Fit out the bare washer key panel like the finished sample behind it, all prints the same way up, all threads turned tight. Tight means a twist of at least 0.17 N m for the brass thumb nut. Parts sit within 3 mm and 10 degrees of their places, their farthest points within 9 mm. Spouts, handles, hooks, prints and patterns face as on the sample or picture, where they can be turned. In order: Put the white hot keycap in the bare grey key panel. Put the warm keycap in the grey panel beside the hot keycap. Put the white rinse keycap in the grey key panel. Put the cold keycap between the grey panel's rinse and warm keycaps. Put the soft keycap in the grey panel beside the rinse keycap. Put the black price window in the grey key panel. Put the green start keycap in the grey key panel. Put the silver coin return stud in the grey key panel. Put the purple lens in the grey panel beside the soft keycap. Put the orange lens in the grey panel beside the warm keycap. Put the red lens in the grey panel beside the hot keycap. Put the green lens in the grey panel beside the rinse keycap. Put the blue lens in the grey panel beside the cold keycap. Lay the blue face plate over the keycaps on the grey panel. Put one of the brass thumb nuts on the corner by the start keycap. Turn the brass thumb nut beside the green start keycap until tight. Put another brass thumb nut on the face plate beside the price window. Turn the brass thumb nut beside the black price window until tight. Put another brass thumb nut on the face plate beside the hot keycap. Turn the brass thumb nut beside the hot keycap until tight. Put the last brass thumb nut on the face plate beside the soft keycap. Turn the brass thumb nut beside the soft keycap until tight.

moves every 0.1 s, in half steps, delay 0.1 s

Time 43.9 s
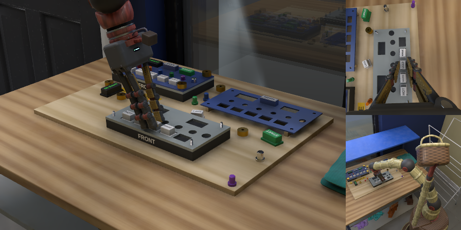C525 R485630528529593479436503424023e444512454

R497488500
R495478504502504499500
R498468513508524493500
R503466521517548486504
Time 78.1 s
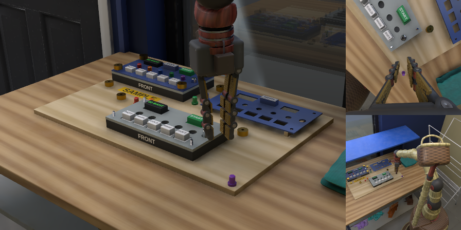C525 R520623492501600501599499516023e461500423

R522522412500570500500
R512540447500542500500
R504546478498518501500
R502538493
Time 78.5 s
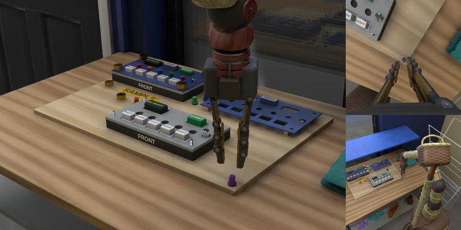C525 R523630480500600501598500482023e463500419

R500520497
hold
hold
hold
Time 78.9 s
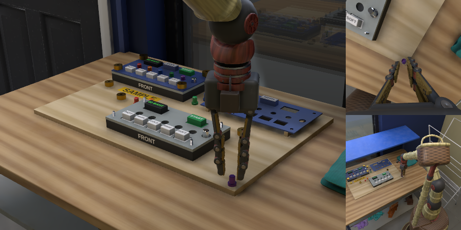C525 R523633480500600500598500482023e464501420

hold
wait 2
R500508497
R502518499
R502522499
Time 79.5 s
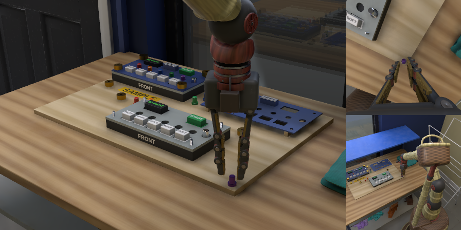C525 R523634480500600500598500482023e465502420

R500516500
hold
hold
R500496497
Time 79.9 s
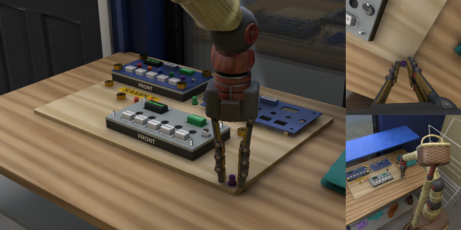C525 R524638480500600500598500482023e466503421

R500498497500500500484
hold
hold
hold
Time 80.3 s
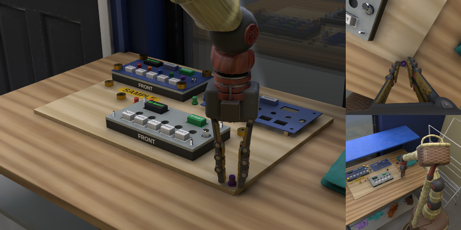C525 R524638480500600500598500482023e466503422

hold
hold
hold
hold
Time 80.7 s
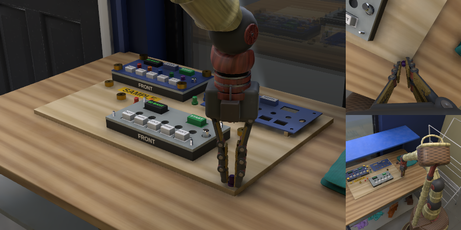C525 R524638480500600500598500482010e466503422

hold
R500496497502500499497
R500494497
R499486498
